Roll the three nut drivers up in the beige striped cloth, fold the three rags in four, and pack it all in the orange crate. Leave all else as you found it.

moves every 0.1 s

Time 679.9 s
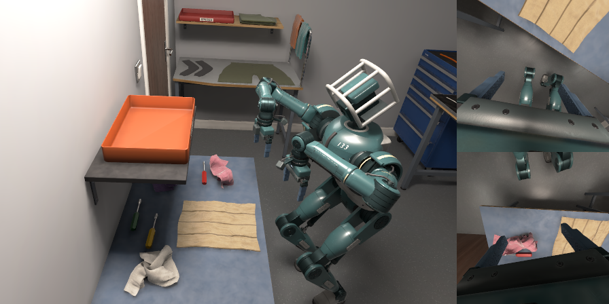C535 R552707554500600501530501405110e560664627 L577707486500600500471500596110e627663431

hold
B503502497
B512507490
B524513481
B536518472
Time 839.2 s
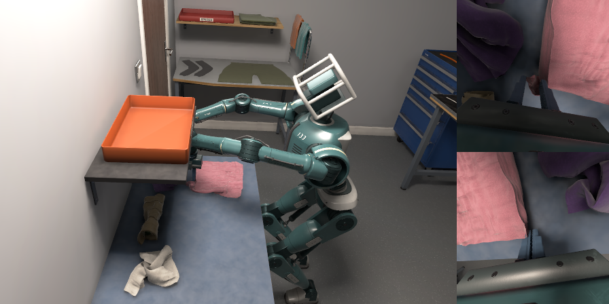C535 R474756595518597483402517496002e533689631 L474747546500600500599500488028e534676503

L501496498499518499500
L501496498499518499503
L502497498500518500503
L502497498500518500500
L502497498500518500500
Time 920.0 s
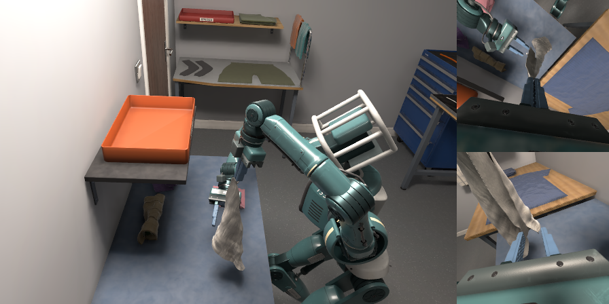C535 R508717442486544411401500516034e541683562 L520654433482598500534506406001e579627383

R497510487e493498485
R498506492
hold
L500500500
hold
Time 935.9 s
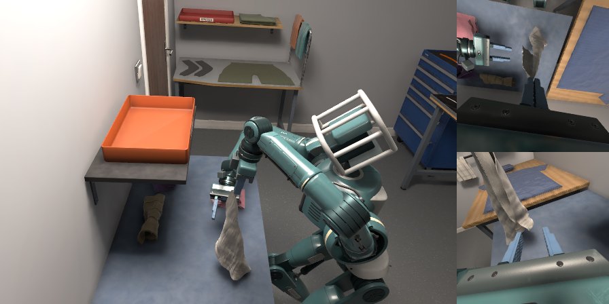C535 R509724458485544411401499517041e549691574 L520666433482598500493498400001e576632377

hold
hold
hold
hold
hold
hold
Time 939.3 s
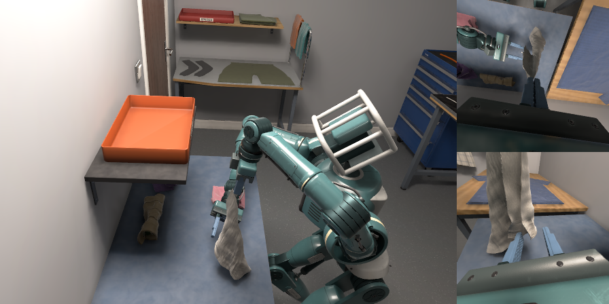C535 R509733443477532408406468512041e540682559 L520666433482598499493498400001e576632377

hold
R500500500
hold
hold
hold
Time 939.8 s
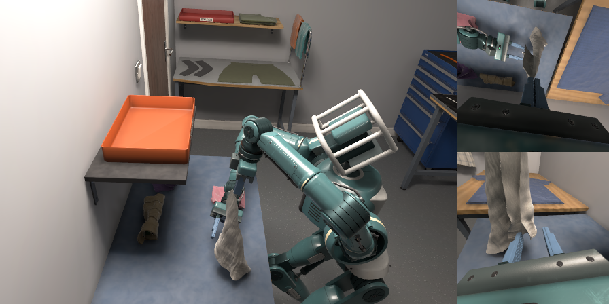C535 R509733443477532408406468512041e540682558 L520666433482598500493498400001e576632377

hold
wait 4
R500500500500500500460
hold
hold
hold
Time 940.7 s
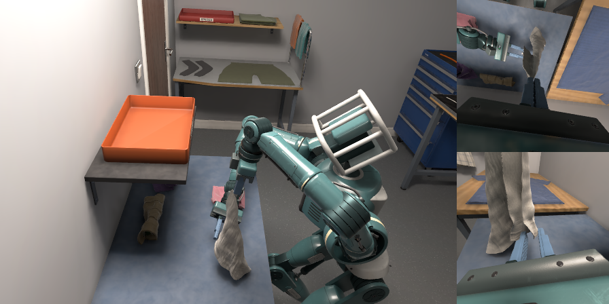C535 R509733443477532408406468512018e540682558 L520666433482598500493498400001e576632377

hold
hold
hold
hold
hold
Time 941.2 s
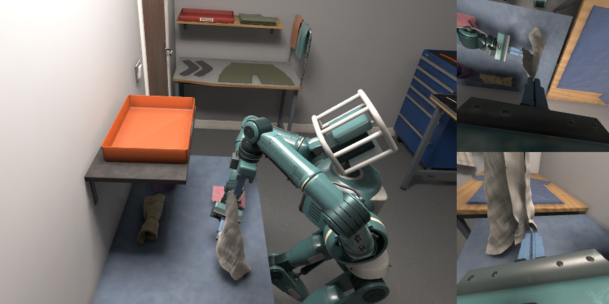C535 R509733443477532408406468512002e540682558 L520666433482598500493498400001e576632377

hold
hold
hold
hold
hold
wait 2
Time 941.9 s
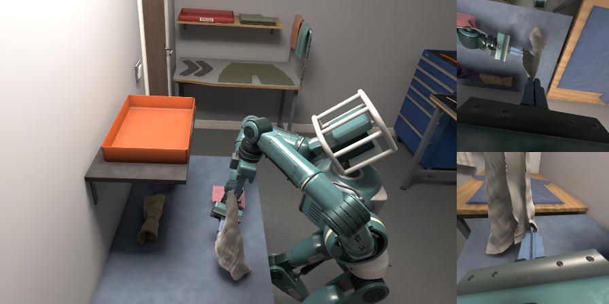C535 R509733443477532408406468512002e540682558 L520666433482598500493498400001e576632377

R500497506501501495500 L500500500500504500500
R499494512503501491500 L500500499499507500500
R498493515503501489500 L500500499498508500500
R498493515503502488500 L500501499498509500500
R499493514503502489500 L500501499499509500500
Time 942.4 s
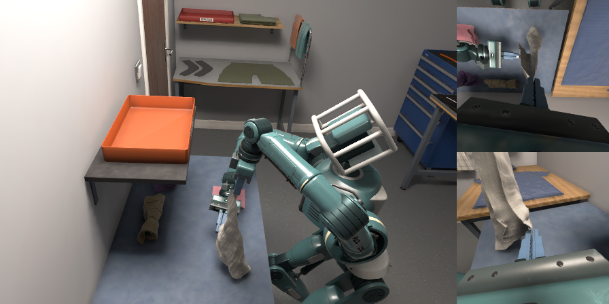C535 R508730449480539410402483514002e543690567 L520667433482598500480496402001e575633376

R499492513503501489500 L501501499499508500500
R499492514503501488500 L500501499498508500500
R499492514503501489500 L500502500498508499500
R499495508502501494500
L500500499500501500500
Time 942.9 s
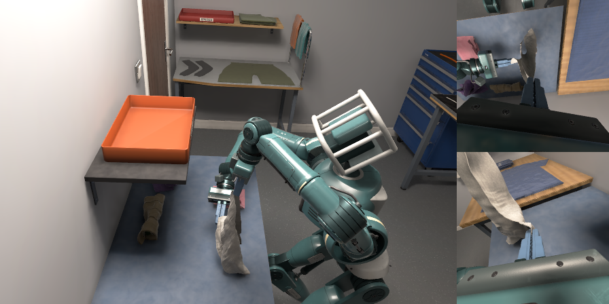C535 R507726455486547413401500516002e546690571 L520667432483599500467494406001e574634375

R500500500
hold
hold
hold
L500500501
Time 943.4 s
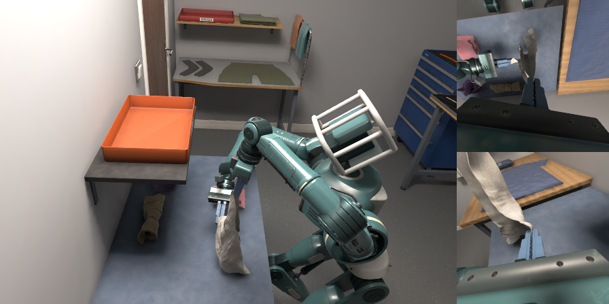C535 R507726455486547413401500515002e546690571 L520667432483598500467494406001e574634375

hold
hold
hold
hold
hold
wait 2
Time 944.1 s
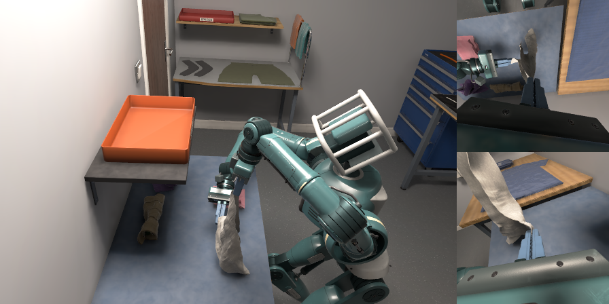C535 R507726455486547413401500516002e546690571 L520667432483598500467494406001e574634375

R502495505504499499500 L501499494499507500500
R504489511508498499500 L501499488499514500500
R505486513509498499500 L501501485499516499500e503507488
R506486512509498498500 L501502485499515499500
R506485512509498498500 L500502487499515499500
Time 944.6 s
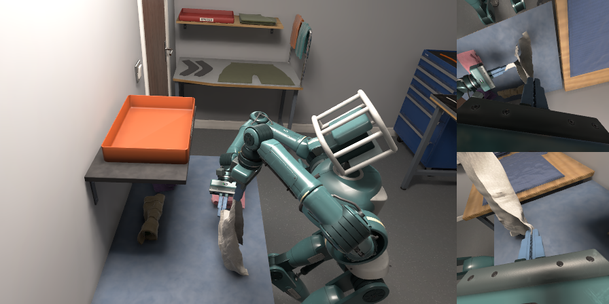C535 R510721461490558419401500513002e548683572 L520667426484599502447493415001e575637370

R506484511509498499500 L500503487498516500500
R506483511509497499500 L500504487498516500500
R506483510509497499500 L500504488499515499500
R505483509509498499500e503480496 L500504489499515499500
R506482508510498499500e503479495 L500505489499516499500
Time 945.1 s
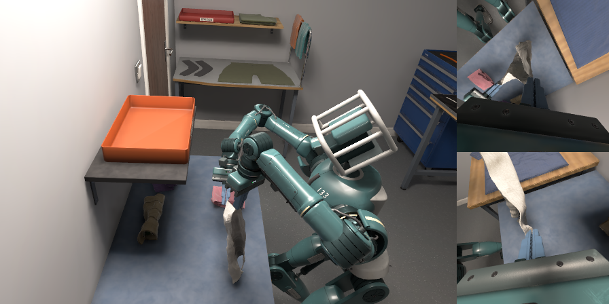C535 R513711467494571430400500509002e550673572 L520669420485599505425492435001e574642364

R507479506511498500500e503477492 L502504487499516500500
R507476504512499501500 L502504484500515500500
R508474503512499501500 L503505484500515500500
R508474502512499501500 L503506484500516500500
R508473501512499502500 L503506486500516500500
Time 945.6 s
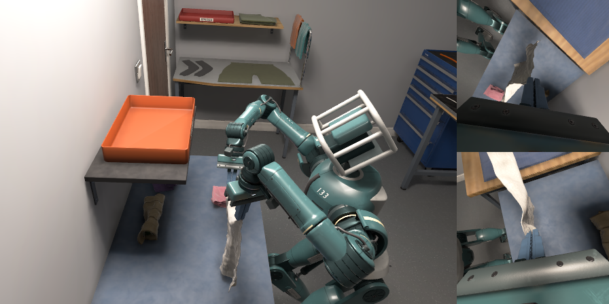C535 R517698469495585447400497506002e552659566 L522672411487599509408491461001e576649357

R508472499512498502500 L502507487500515500500
R508472498512498501500 L502507488500515500500e505509490
R509472497512499501500 L502507489501516500500e505508491
R509472496513499502500 L503507490501516500500
R508475496512499502500 L502507492500515500500
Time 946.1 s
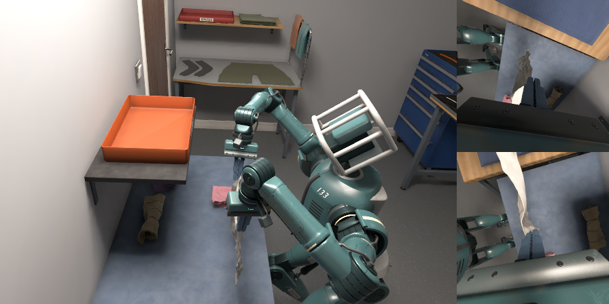C535 R521684468493594466400494503002e554646553 L523675405490599513401491487001e578654352

R504485497 L501504496500509500500
R501495499502500500500
hold
hold
hold
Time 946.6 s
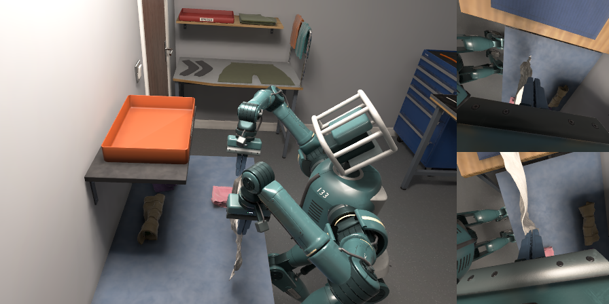C535 R522678467492596475400492501002e555642549 L523677404491599514400491498001e578656351

hold
hold
R499501501
hold
hold
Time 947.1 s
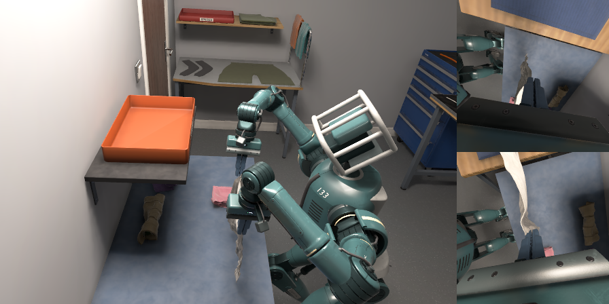C535 R522679468492596475400492501002e555643549 L523677404491599514400491498001e578656351

hold
hold
hold
hold
hold
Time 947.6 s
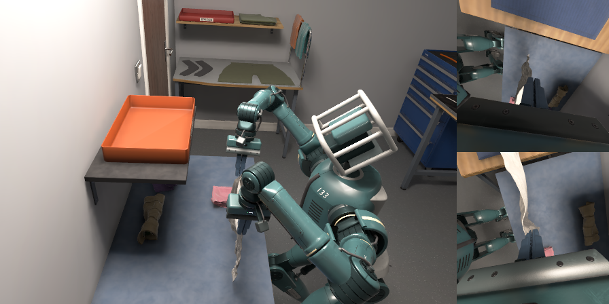C535 R522679468492596475400492501002e555643549 L523677404491599514400491498001e578656351

hold
R513503500500499499500e505497504 L513503499500501498500
R526506501500499497500e507496508 L526506499500501497500
R531507502501499496500 L531507499500500497500
R530508503501499496500 L530507500500500496500
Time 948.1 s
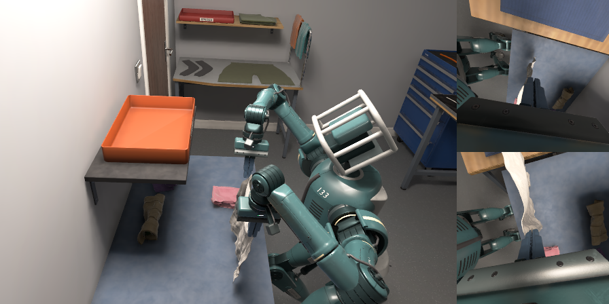C535 R531681468496597475400496500002e557642552 L532679403494599514400494498001e582658347

R530508502501499496500 L529508499500501495500
R529508502501499496500 L529508499500501496500
R522513501 L522512500
R514517501 L515517500
R511519500 L511520500501500499500
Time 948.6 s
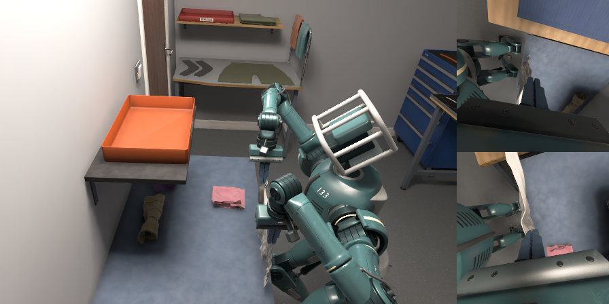C535 R544687469500597476400500499002e558642555 L545685403499599513400499499001e588664342

R509520500e500502503 L509520500
R500520500e498503502 L500519500e504506497
R490520500e494507500 L491519500
R486520500e492509499 L486519500
R484519500e491509499 L484520499
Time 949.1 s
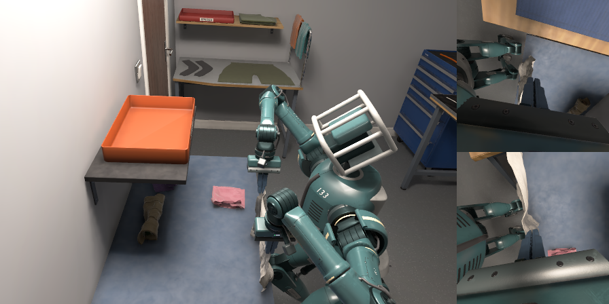C535 R543698469501597476400501499002e556645556 L544696403500599514400500499001e589668341

R476520500501499499500e488511495 L476521499499501499500
R467521499502499498500e485513491 L467522499498501498500
R463523499502500498500 L463523499498500498500
R463522500502500498500 L464523499499500499500
R467521500502499499500 L467522499499500499500
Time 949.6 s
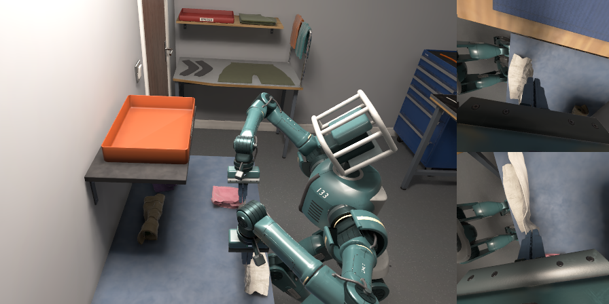C535 R526710469505598479400504498002e548653551 L527708403503599512400504499001e578668345

R469521499502500499500 L469521499499500499500
R470520499501500499500 L470520499499500499500e480499512
R470520500501500499500 L471520499499501499500e480499513
R470520500501500499500 L471520499499501499500e479502513
R470520499502499499500 L470521499499500499500e479504514
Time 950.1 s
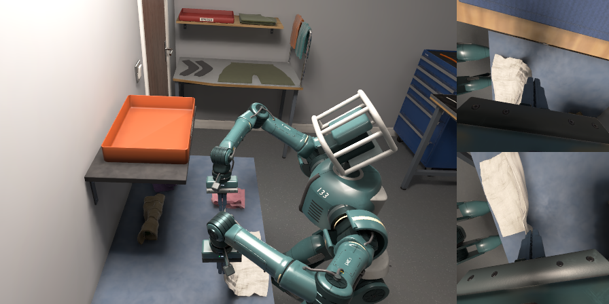C535 R509722468508598482400507498002e541661544 L510720402507599511400507500001e567668352

R471520500 L472521499e480505514
R473520500501500500500 L473520499499500500500
R474520499 L474520499499500500500
R474520499 L474520499
R473520500501500499500 L474520499499500499500
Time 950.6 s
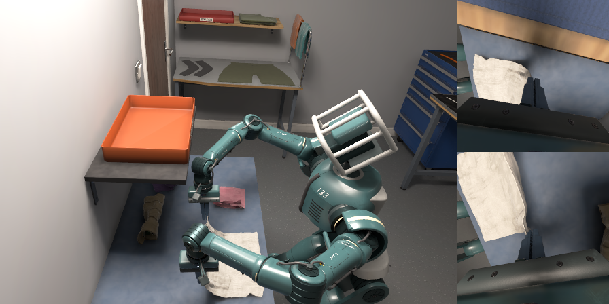C535 R494733468509598484400508497002e535670536 L495732402508599510400508500001e556672360

R474520500 L475520500
R475520499 L475520500
R475519499 L475519499
R474519499 L475519499
R476518500 L477518499
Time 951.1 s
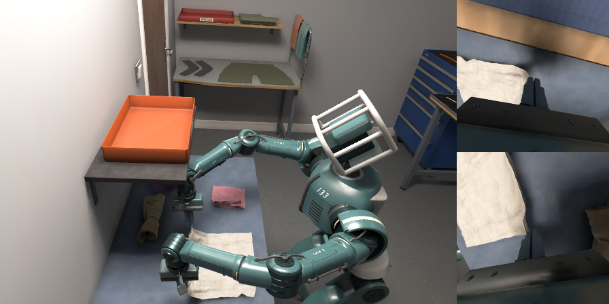C535 R481743468510598485401510497002e532682523 L482741402509599509400509499001e545679371

R486511500 L486511500
R495503500
hold
hold
hold
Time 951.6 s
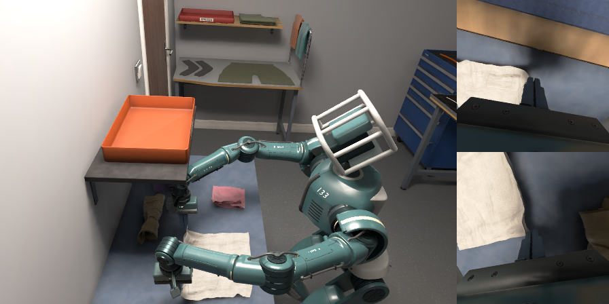C535 R476747468510598485400509497002e532685519 L477745402508599509400509499001e543682374

L500500500
hold
R500499500
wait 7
R506491500501501502500 L505491501499501502500
R513482501501501505500 L511482503500501505500
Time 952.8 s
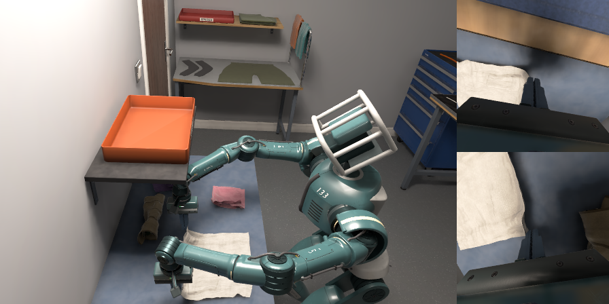C535 R477746468508599485400508498002e532683521 L478744402508599509400508500001e544680373

R515478503501501506500e504472525 L513478503500500506500
R516480502501501505500 L514479503500500505500
R518483502500502505500 L516483503500500506500e518485482
R521484503500502506500 L519485502500500506500e522486480
R523485503500501506500 L521485503501500506500
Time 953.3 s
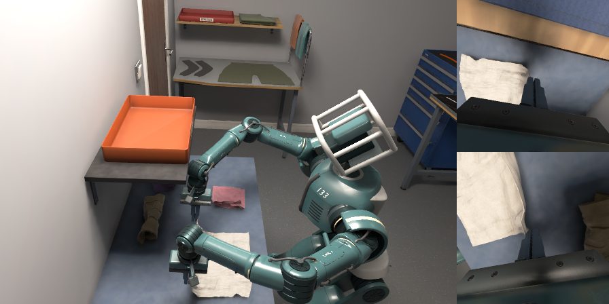C535 R486735469496599486400496501002e536669534 L487734404495600508400495500001e554672362

R523487502500501506500 L522486503501500506500
R525491503500501506500 L523490503500500507500
R527495503500501506500 L525495503500500507500
R528497503500502506500 L526497503500500506500
R528499503500502506500e512482511 L526499503500500506500
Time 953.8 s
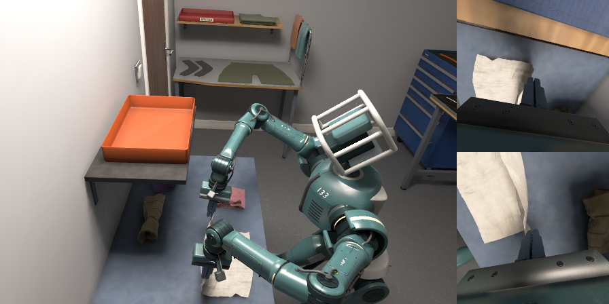C535 R501730471483598487401483504002e542659544 L500729405482598509402482500001e566670351

R528505503499501506500 L526504504500500506500
R528510503499501505500 L527510504500501505500
R528513503500502505500 L526513504500501505500
R528514503500502505500 L526514503500500505500
R525517503500501504500 L524517503500500505500e514506492
